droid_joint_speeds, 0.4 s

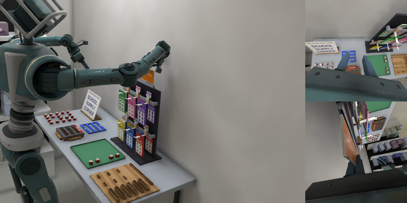R joints 90 17 -65 46 111 -85 121, 618 -42 477, 0 70 -71, -100 0 0, 3. L joints 91 86 -80 127 -99 67 -152, 443 325 415, 56 -16 -82, -27 -96 0, 40. Torso joints 486. Base. Camera -289 -1354 866, 56 76 -34, 82 -57 7

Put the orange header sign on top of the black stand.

[-0.04, 0.01, 0.00, 0.03, -0.01, 0.03, -0.01, 1.00, 0.00, 0.00, 0.00, 0.00, 0.00, 0.00, 0.00, 0.64, 0.000, 0.000, 0.000, 0.000]
